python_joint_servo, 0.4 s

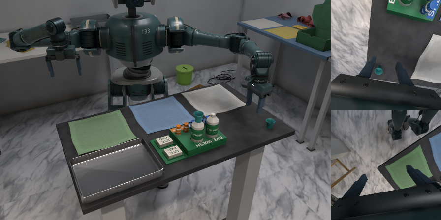R joints 103 79 -72 132 -66 110 -122, 289 -301 1025, 0 1 -100, 0 100 1, 110. L joints 88 64 -79 70 -94 99 -65, 498 493 933, -1 0 -100, -94 -35 1, 56. Torso joints 325. Base. Camera 1494 45 1575, -84 6 -54, 8 100 -1
right.servo_j([1.790, 1.374, -1.260, 2.304, -1.160, 1.917, -2.130])
right.gripper.move(0.110)
left.servo_j([1.537, 1.120, -1.378, 1.215, -1.644, 1.730, -1.126])
left.gripper.move(0.056)
torso.move(0.325)
base.move(0.000, 0.000, 0.000)

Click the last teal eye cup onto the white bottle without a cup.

left.servo_j([1.481, 1.168, -1.383, 1.081, -1.658, 1.657, -1.309])
